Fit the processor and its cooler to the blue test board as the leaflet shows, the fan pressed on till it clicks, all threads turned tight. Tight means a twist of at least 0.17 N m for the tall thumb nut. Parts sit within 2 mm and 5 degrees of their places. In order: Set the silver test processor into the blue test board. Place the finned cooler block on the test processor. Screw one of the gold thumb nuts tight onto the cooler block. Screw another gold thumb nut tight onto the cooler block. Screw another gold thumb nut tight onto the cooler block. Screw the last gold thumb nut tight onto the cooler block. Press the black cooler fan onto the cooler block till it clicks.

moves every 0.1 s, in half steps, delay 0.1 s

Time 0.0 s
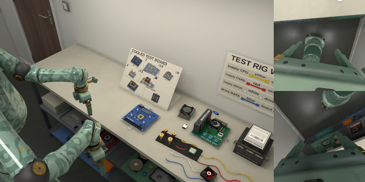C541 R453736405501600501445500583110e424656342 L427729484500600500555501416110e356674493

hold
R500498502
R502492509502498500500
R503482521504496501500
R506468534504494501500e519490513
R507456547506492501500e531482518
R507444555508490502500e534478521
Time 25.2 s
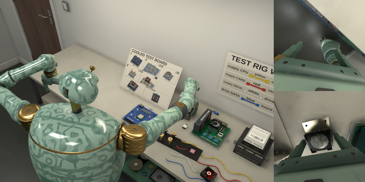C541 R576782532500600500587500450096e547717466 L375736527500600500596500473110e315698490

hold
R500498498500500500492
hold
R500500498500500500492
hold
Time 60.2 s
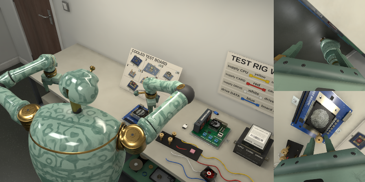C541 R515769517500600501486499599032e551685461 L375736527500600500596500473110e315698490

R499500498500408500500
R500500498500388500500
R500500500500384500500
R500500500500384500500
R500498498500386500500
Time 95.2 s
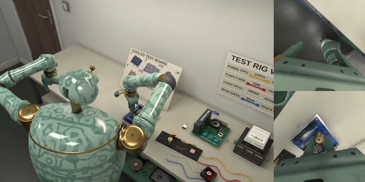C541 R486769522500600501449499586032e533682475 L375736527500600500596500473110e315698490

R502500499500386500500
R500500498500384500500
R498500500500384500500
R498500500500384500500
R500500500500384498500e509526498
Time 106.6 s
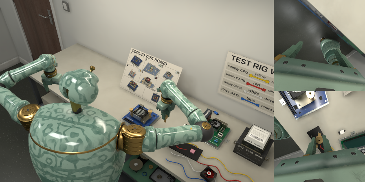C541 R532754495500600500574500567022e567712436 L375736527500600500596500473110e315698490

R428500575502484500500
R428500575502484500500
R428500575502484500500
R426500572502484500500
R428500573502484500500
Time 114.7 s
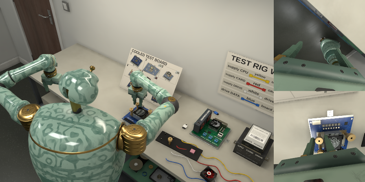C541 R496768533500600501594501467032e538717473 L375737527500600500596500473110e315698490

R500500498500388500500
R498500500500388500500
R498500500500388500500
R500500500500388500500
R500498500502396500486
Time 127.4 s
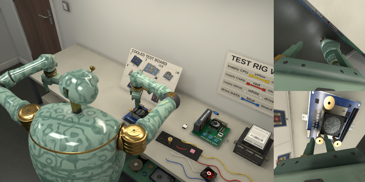C541 R496768533500600501496501400032e539710474 L375736527500600500596500473110e315698490

R500500498500388500500
R500500498500388500500
R500500500502388500500
R498500500502388500500
R499500498500388500500
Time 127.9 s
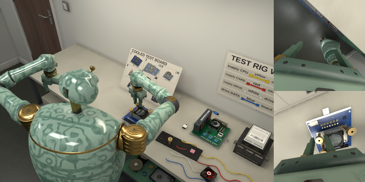C541 R496768533499600501585501448032e538717473 L375736527500600500596500473110e315698490

R500498498500388498500
R500498500502388500500
R500500500500388500500
R500500498500388500500
R499500498500390500500
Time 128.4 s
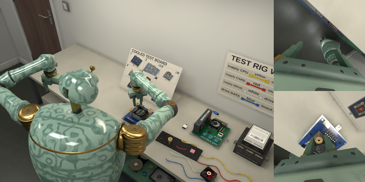C541 R496768533500600501587500549032e536723473 L375736527500600500596500473110e315698490

R498500500500414500486
R500498500500458500500
hold
R502500499500500500493
R502500499500526500500
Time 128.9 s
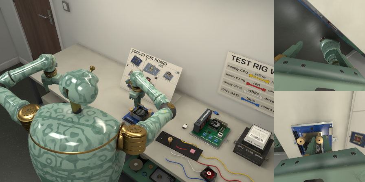C541 R496768533500600500553500585023e535725473 L375736527500600500596500473110e315698490

R502500500500570500500
R502500500500602500500
R502498500500614500500
R502498500500614500500
R502498500500614500500
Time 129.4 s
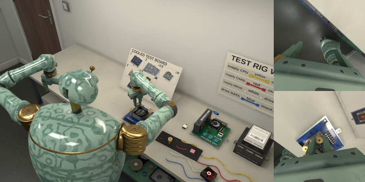C541 R496768533499600501597500525022e537720473 L375736527500600500596500473110e315698490

R502498500500614500500
R502498500500614500500
R502498500500614500500
R502498500500614500500
R502498500500614500500
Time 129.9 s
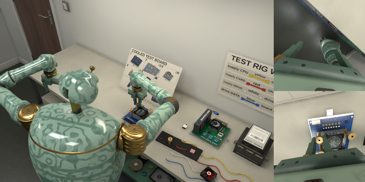C541 R496768533499600501569501428022e538714474 L375736527500600500596500473110e315698490

R502498500500616500500
R502498499500616500500
R502498499500614500500
R502498499500614500500e499468504
R502498500500614500500
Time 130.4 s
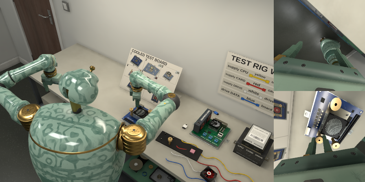C541 R496769533500600501471501404022e539707474 L375737527500600500596500473110e315698490

R502498500500614500500
R502498499500614502500
R502498499500614502500
R502498499500614502500
R502498499500614500500
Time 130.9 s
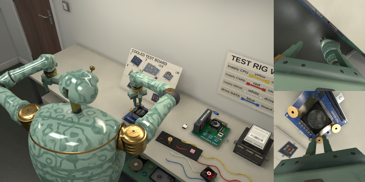C541 R496769533500600501402500478022e538700475 L375737527500600500596500473110e315698490

R502496499500614500500
R502496500500614502500e491464502
R502496500500614502500
R502496500500614500500
R502496500500614500500
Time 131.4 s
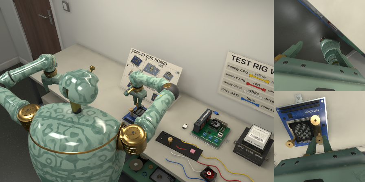C541 R496769533499600501433499575022e535692476 L375736527500600500596500473110e315698490

R502496500500588500500
R502496500500544500500
hold
hold
R502496500500500500510
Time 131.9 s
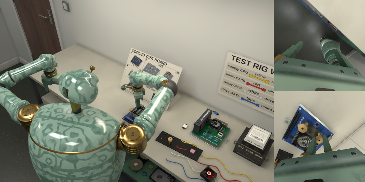C541 R496769533500600501478499598022e534690476 L375736527500600500596500473110e315698490

hold
hold
hold
R500498498500492500500
R500500498500452500500
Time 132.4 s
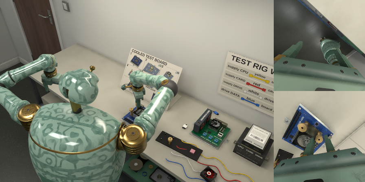C541 R496768533500600501477499597032e534689476 L375736527500600500596500473110e315698490

R500500498500408500500
R500500498500388500500
R498500500500386500500
R500500500500386498500
R500500498500384498500
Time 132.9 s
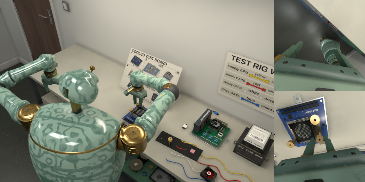C541 R496768533499600501410499544032e537697475 L375736527500600500596500473110e315698490

R499500498500384500500
R500500500500384500500e505520497
R500500500500384500500
R500498498500384500500
R500498498500386500500
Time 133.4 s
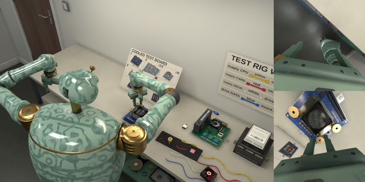C541 R496768533500600501420500440032e538704475 L375736527500600500596500473110e315698490

R500500500500386500500
R500500500500384500500
R499500498502384500500
R499500498502384499500
R500500498500384498500
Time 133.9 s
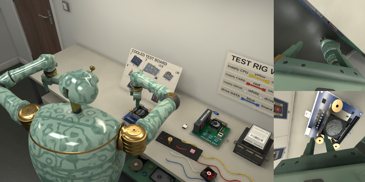C541 R496768533499600501516501401032e539711474 L375736527500600500596500473110e315698490

R500498500500384500500
R500500500500392500482
R500500500500434500500
R500500498500476500500
hold
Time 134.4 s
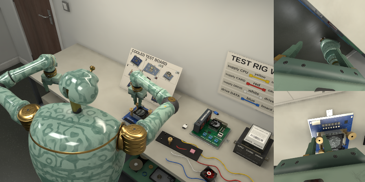C541 R496768533500600501584501446022e538716474 L375737527500600500596500473110e315698490

R500500498500508500500
R500500498500548500500
R500500498500590500490
R500500498500608500500
R500498498500612500500
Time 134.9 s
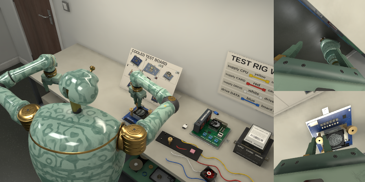C541 R496768533500600501553501415022e538713474 L375736527500600500596500473110e315698490

R500498498500612500500
R500498498500612500500
R500498500500612500500
R500498500500610500500e497468503
R500498500500612500500
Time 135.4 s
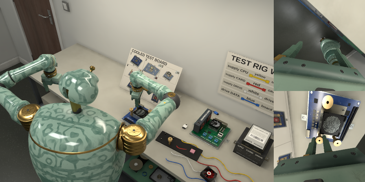C541 R496768533500600501453501412022e538706474 L375736527500600500596500473110e315698490

R500498500500612500500
R501498502500612500500
R501498502500610500500
R501498502500612500500
R501498502500612500500
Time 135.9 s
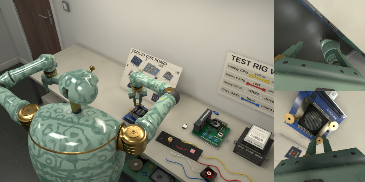C541 R496769533500600501400500497022e537699475 L375736527500600500596500473110e315698490

R503498503500612500500
R503498503500604500500
R503498503500564500500
R503498503500524500500
hold
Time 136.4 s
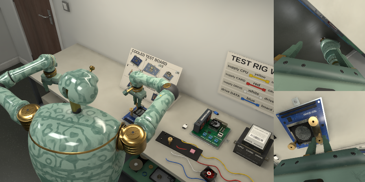C541 R496769533499600500428499570022e536694476 L375736527500600500596500473110e315698490

hold
R504498501502500499510
hold
R504498501500500500500
hold
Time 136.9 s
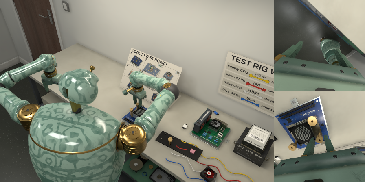C541 R496768533500600501429499571032e536694475 L375736527500600500596500473110e315698490

R498498500500494500500
R498490500500458500500
R500482500500418500500
R502480499500396500500e507510498
R500478498500390500500e507508496
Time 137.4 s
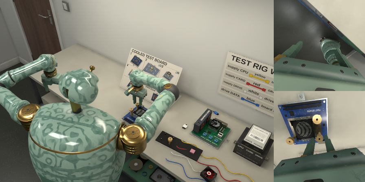C541 R496766533500600501407499536032e537696475 L375736527500600500596500473110e315698490

R501478496500388500500
R507480489500386500504
R516484475500386500500
R529488460500386500500
R541492442500388500500
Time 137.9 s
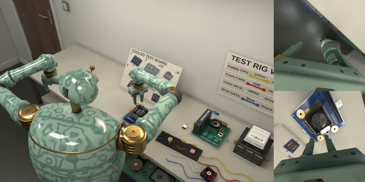C541 R499761530499600501423500436036e544700470 L375737527500600500596500473110e315698490

R551498426500388500500
R558500417500386500500
R558500417500386500500
R558500417500386500500
R558500417498386500500
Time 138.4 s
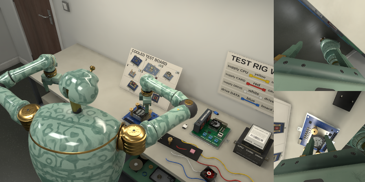C541 R513760509499600501520502402036e561707450 L375736527500600500596500473110e315698490

R558500417498388500500
R556500417498388500500
R558500415500386500500
R558500415500386500500
R558500417498386500500
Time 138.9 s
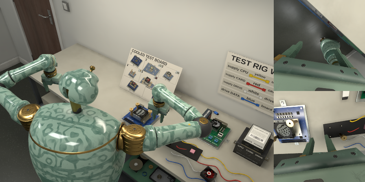C541 R529760487499600502595501470036e570710424 L375736527500600500596500473110e315698490

R555500421498390500500
R548504430498404500500
R539512444500424500500
R520528468500454500500
R507538487498482500500
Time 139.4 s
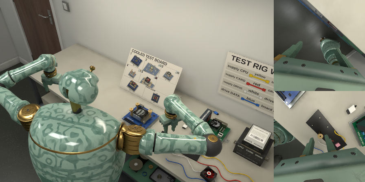C541 R541762469500600501585500553036e571706402 L375736527500600500596500473110e315698490

R503528497498496500500
hold
hold
hold
R498516500
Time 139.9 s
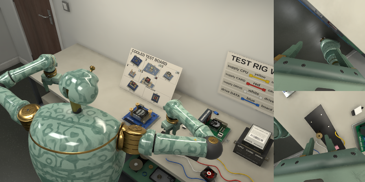C541 R542767468500600500583500556036e571706402 L375736527500600500596500473110e315698490

R498534500
R499540498
R499534498
R500520498
R500506500502500500500
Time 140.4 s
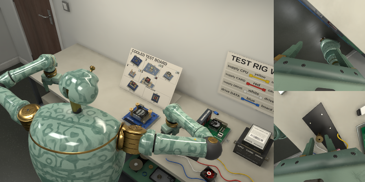C541 R541775468500600500583500556036e571708403 L375736527500600500596500473110e315698490

hold
R500498498500500500493
R500498498
R500498500500500500493
hold
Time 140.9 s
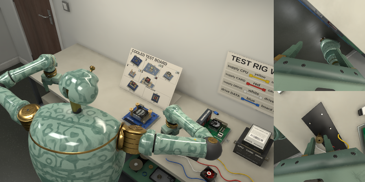C541 R542776468500600501583500556023e571708403 L375736527500600500596500473110e315698490

R498500500500500500493
hold
hold
hold
R500480500
R500456500
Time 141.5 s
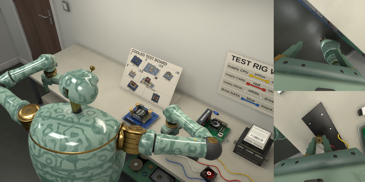C541 R542775468500600500583500556022e571708403 L375736527500600500596500473110e315698490

R500432500
R495418503500498500500
R484422515500492500500
R469438532500486500500e504500550
R450464553500476500500e499512586
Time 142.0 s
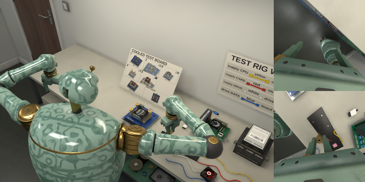C541 R539757470500600501580499560022e572706407 L375736527500600500596500473110e315698490

R436486569500470500500e494522606
R428498573500468500500
R428500573500466500500
R428498573500466500500
R428500573502466500500
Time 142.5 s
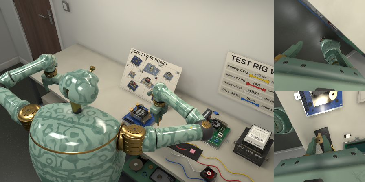C541 R522754489500600500560500580022e567711437 L375736527500600500596500473110e315698490

R431502569502468500500
R437506563502472500500
R456524545502480500500
R476544523502488500500
R492550508
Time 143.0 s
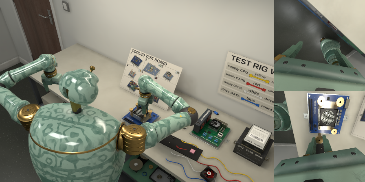C541 R506757505500600500538500592022e556717455 L375737527500600500596500473110e315698490

R500544502
R500526498
hold
R500500498
hold
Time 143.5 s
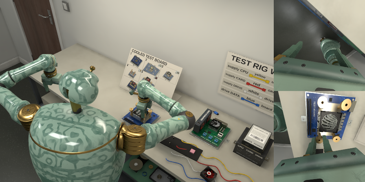C541 R506765506500600501537499593022e556722454 L375736527500600500596500473110e315698490

hold
R500502500
R500506498
R500508498
R500508498
R500510500
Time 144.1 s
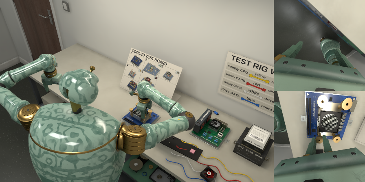C541 R506767506500600501537499593022e556723454 L375736527500600500596500473110e315698490

R500512500
hold
hold
hold
R500502500500546500500
